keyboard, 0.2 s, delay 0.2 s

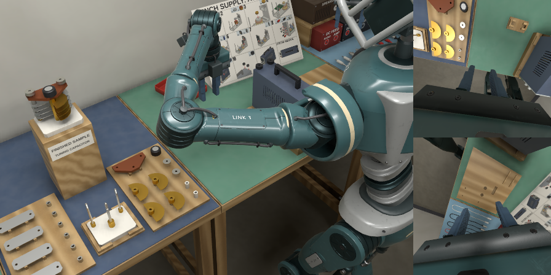R 422 712 1310, -1 100 0, -96 -1 28, 59. L -25 730 991, 0 100 0, 82 0 57, 34. Base. Camera 1001, -3 67 74, 100 4 0

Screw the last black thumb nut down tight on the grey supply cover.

-
